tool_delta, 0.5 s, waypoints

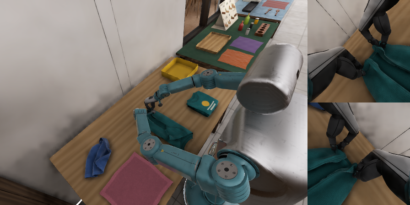R -90 901 728, -3 100 -9, -94 0 35, 0, tips 15 36 125, 21 50 126, 4 49 125. L -156 901 646, 8 100 5, 55 0 -84, 1, tips 15 -34 125, 19 -51 126, 4 -50 126. Base. Camera 1719, -5 75 66, 100 7 0

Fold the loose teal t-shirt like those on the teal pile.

R500498496500499500500t503531486i498480491m501492495 L500502497500500500499t504468486i500520490m501510494
